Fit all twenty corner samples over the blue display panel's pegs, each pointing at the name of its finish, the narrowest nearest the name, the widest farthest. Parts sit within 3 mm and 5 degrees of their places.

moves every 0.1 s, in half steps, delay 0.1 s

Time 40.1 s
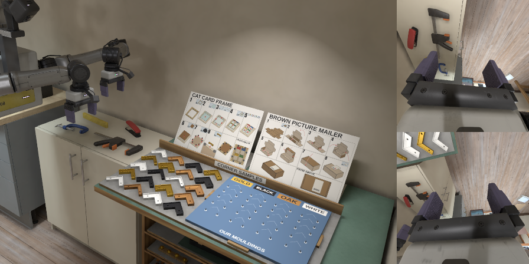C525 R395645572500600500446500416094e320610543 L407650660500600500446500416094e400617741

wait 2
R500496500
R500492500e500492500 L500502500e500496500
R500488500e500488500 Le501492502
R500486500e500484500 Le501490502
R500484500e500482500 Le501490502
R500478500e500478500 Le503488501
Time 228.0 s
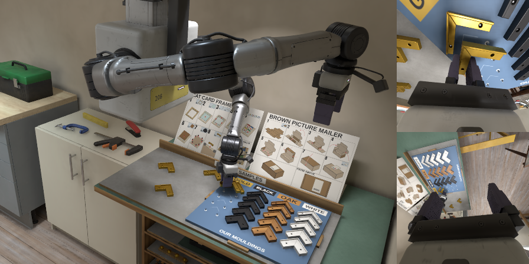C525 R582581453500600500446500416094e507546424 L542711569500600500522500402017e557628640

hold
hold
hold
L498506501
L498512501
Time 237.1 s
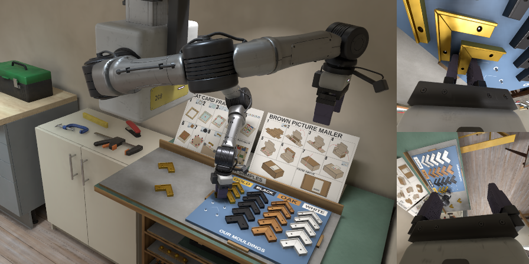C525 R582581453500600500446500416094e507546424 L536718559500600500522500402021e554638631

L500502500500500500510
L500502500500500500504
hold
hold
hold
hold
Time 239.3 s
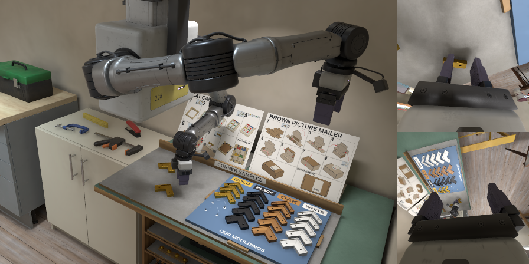C525 R582581454500600500446500416094e507546424 L493708566500600500522500402036e534647635

L415518517e444522496
L436520511e456516494
L456520507e468512494
L476516504e484506495
L491512503
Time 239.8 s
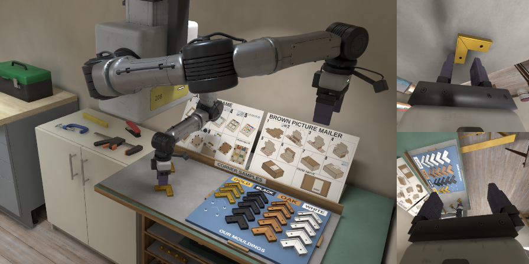C525 R582581453500600500446500416094e507546424 L474712569500600500522500402036e522652634

L498506501
hold
hold
L501510502
L501520502
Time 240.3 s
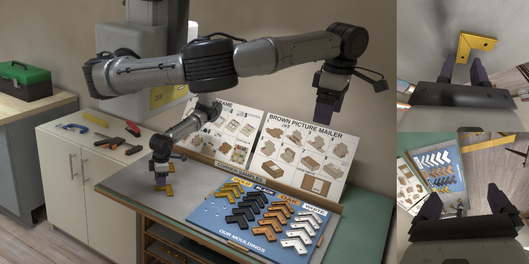C525 R582581454500600500446500416094e507546424 L473714569500600500522500402036e521652634

L501530502
L500530500
L500526500
L500518500
hold
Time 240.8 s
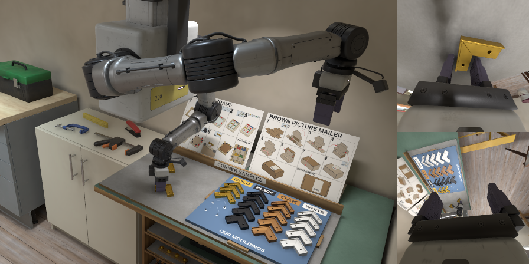C525 R582581454500600500446500416094e507546424 L473720569500600500522500402036e520653633

hold
hold
L500500500502500499464
hold
hold
L501500502
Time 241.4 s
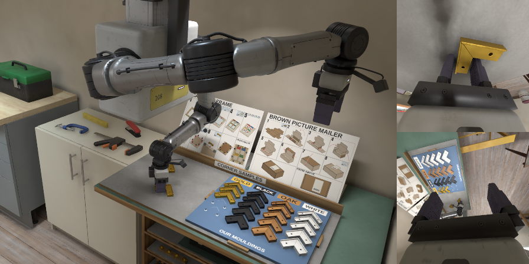C525 R582581453500600500446500416094e507546424 L473721569500600500522500402032e520653633

hold
hold
hold
hold
L500486500
L500470500
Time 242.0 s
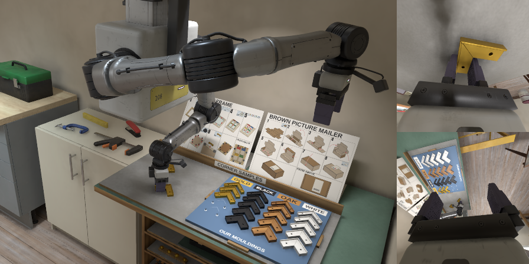C525 R582581453500600500446500416094e507546424 L473721570500600500522500402025e520653633

L506458498e510494505
L516456492e518494502
L540458482e529492498
L565462473e541492496
L588474466e556490489
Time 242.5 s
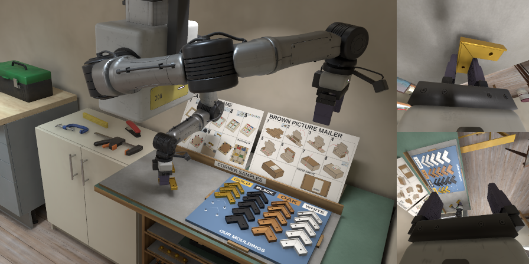C525 R582581454500600500446500416094e507546424 L478711567500600500522501402025e523652634

L600486459e562490485
L605494455e564488482
L608498457e561486481
L606502457e559484480
L606506457e555484477
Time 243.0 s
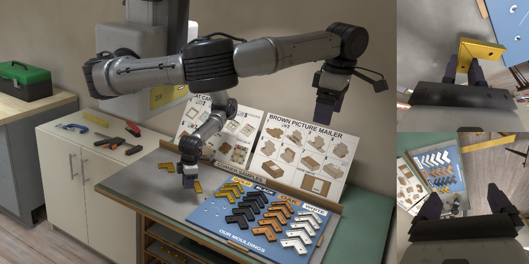C525 R582581453500600500446500416094e507546424 L504708557500600501522501402025e538649630

L598508458e549486477
L589512463e541488477
L569514472e530492483
L549516481
L524512490
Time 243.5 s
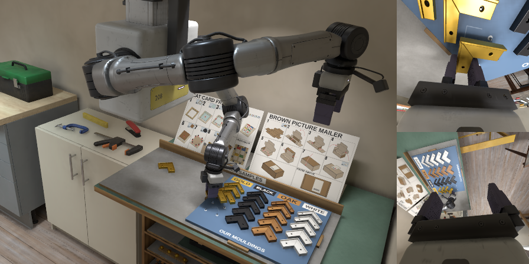C525 R582581453500600500446500416094e507546424 L527711548500600500522500402025e550646624

L509508497
L502504499
hold
hold
hold
L497506499
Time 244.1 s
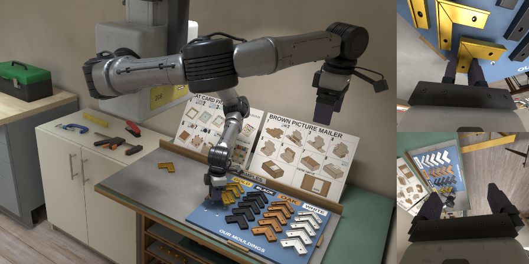C525 R582581454500600500446500416094e507546424 L529712547500600500522500402025e551646623

L497512499
L498516501
L499516503
L500516500
L500516500
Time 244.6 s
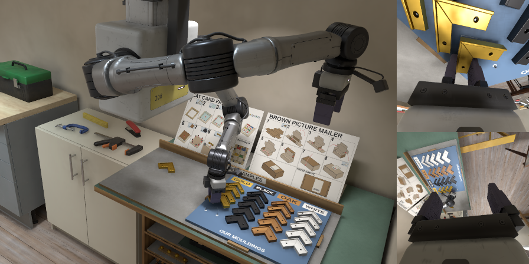C525 R582581454500600500446500416094e507546424 L529716547500600501522501402025e550646623

L500514500
L500514500
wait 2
L500502500500500500510
L500502500500500500504
hold
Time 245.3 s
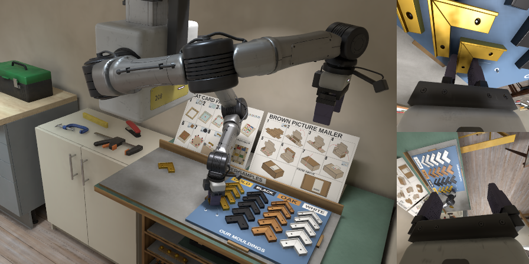C525 R582581454500600500446500416094e507546424 L529718547500600500522500402025e549647622

hold
hold
hold
hold
L500484500
L500468500
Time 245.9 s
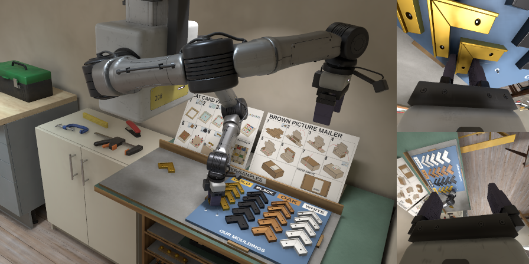C525 R582581453500600500446500416094e507546424 L529719547500600501522501402029e549647622

L498458505
L491456511e511486513
L474462530e503482527
L458470550500500500511e491480541
L442484571e478478554
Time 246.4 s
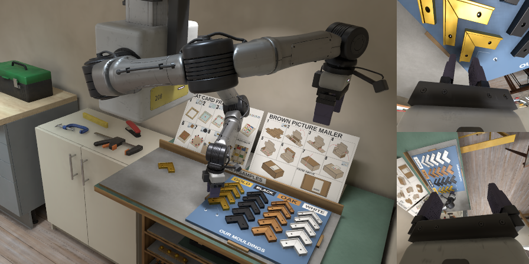C525 R582581453500600500446500416094e507546424 L527709550500600500522500402029e551644626

L434494578e473478558
L432498580e469476557
L432500580e469474557
L431500583e470470553
L433500582e471470550
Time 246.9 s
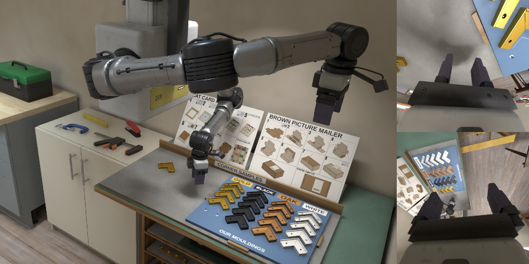C525 R582581453500600500446500416094e507546424 L510707569500600500522500402040e544638640

L432500580e470470548
L432500580e471470544
L432500580e471468540
L433502582e473470537
L431504581e473474533
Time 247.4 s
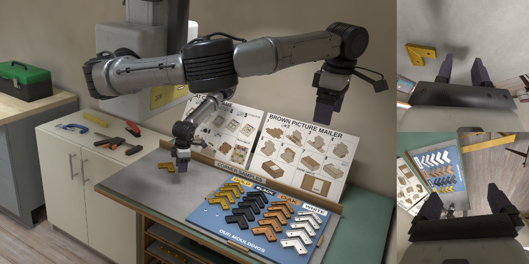C525 R582581454500600500446500416094e507546424 L492707590500600500522500402040e536630652

L432508580e472478529
L437514575e472484522
L443522568e474492515
L457524553
L470524536
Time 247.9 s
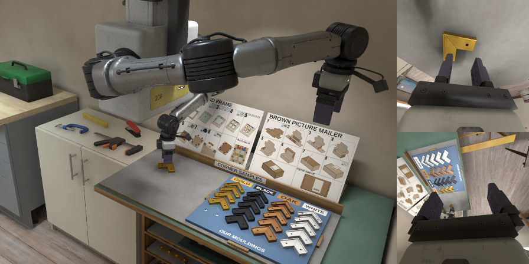C525 R582581454500600500446500416094e507546424 L476710610500600500522500402040e529625659

L485518518
L494512506
L499506503
hold
hold
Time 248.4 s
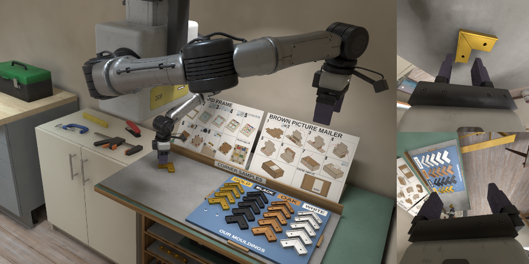C525 R582581453500600500446500416094e507546424 L471714615500600500522500402040e526626659

hold
L500510500
L500520500
L500530500
L500530500
L500526500
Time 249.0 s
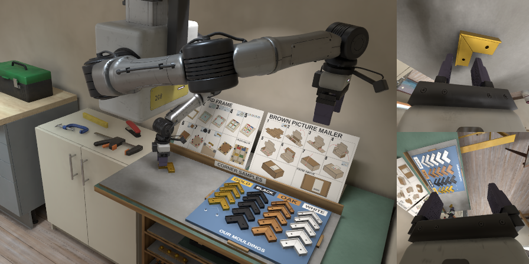C525 R582581453500600500446500416094e507546424 L471717615500600500522500402040e525628658

L500518500
hold
hold
L500500500
L500500500500502500460
hold
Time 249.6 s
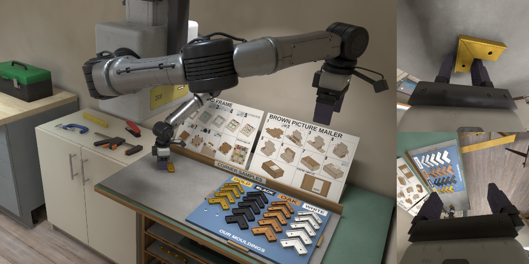C525 R582581454500600500446500416094e507546424 L471721615500600500522500402040e524629657

hold
hold
hold
hold
hold
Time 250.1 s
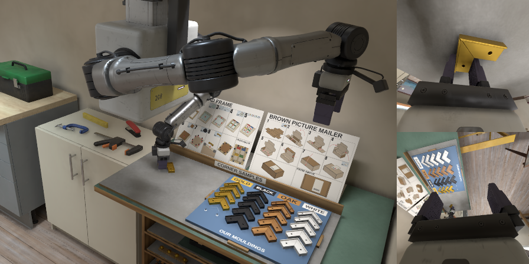C525 R582581454500600500446500416094e507546424 L471721615500600500521500402030e524629657

hold
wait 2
L500484500
L502468499
L505454496e513482508
L510452486e517484507
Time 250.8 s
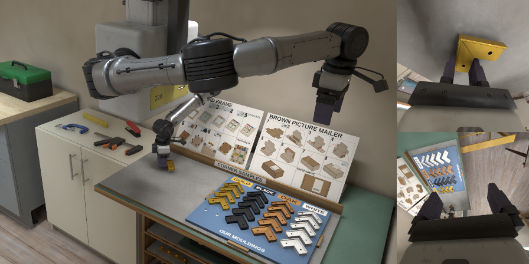C525 R582581454500600500446500416094e507546424 L471717615500600500521501402029e525628658

L521454463e517492500
L534458440e519502493
L549470420e519516483
L555484407e520528472
L556494405e519538462
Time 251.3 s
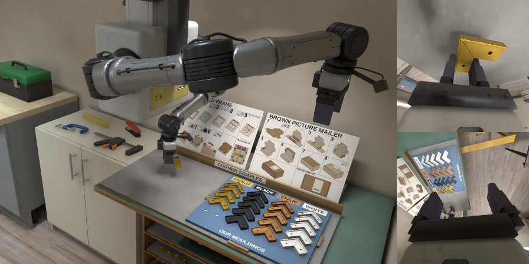C525 R582581454500600500446500416094e507546424 L480707601500600500521501402029e530627657

L558498404e519542457
L558500404e519546451
L557500402e520546447
L557500402e520546442
L558500404e521544438
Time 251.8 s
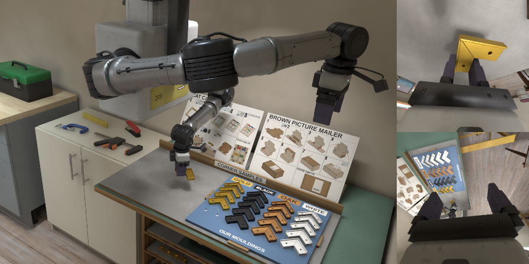C525 R582581454500600500446500416094e507546424 L495706576500600500521500402029e535638646

L558502404497498499500e522542435
L558502404e523540431
L558504404e523538426
L558504404e522534423
L553510410500500500500e519528426
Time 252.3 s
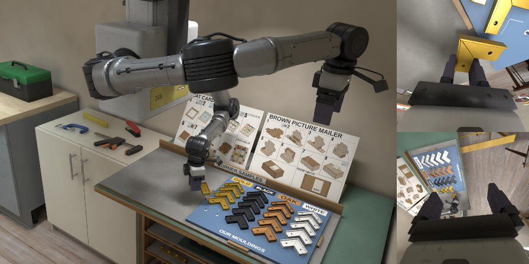C525 R582581454500600500446500416094e507546424 L510707552500600500522500402029e541649629

L549516420e516522431
L538520438
L526520457
L512516479
L506510492
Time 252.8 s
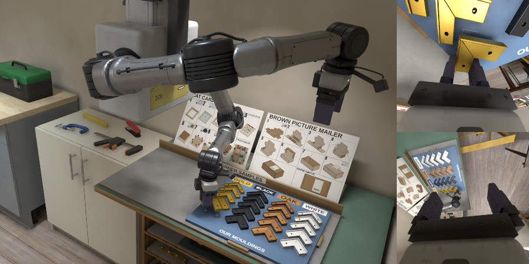C525 R582581453500600500446500416094e507546424 L520711535500600500522500402029e544654613

hold
L500502500
hold
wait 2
L500506500
L500512500
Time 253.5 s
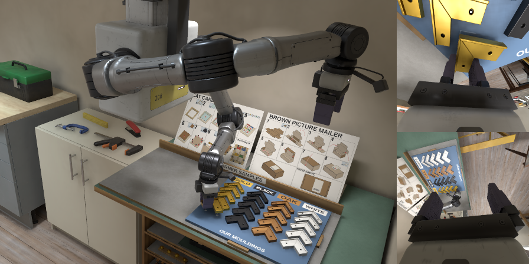C525 R582581454500600500446500416094e507546424 L520712535500600500522500402029e544655612

L500516500
L500516500
L500516500
L498516501
L500514500
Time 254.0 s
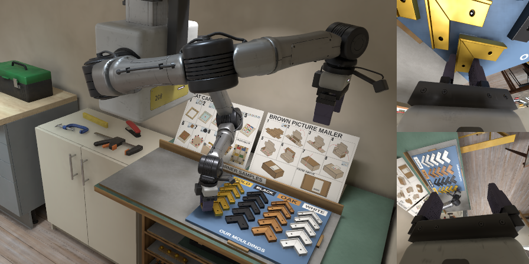C525 R582581454500600500446500416094e507546424 L520716535500600500522500402029e543655612

L500512500
L500508500
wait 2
L500502500500500500510
L500502500500500500504
hold
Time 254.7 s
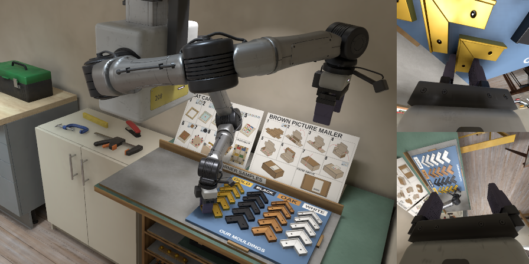C525 R582581454500600500446500416094e507546424 L520718535500600500522500402029e543656612

hold
hold
hold
hold
L500490500
L500480500
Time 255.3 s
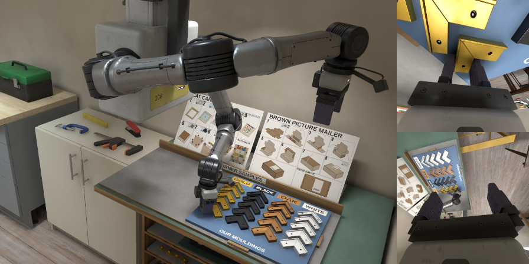C525 R582581453500600500446500416094e507546424 L520718535500600500522500402033e543656612

L500466500
L498452501500500500540e515492501
L491438499500500500540
L482430496500500500540
L468426492500500500540
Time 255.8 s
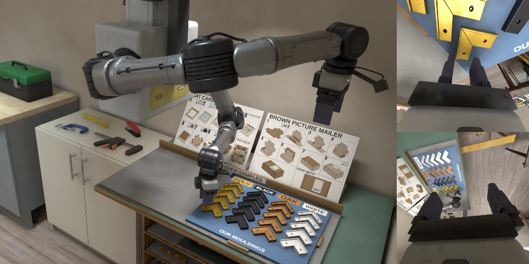C525 R582581454500600500446500416094e507546424 L519707535500600500522500402033e545654612

L456428490500500500540
L456436490502500499540e488516470
L461448490502500499540
L475464494
L484480497
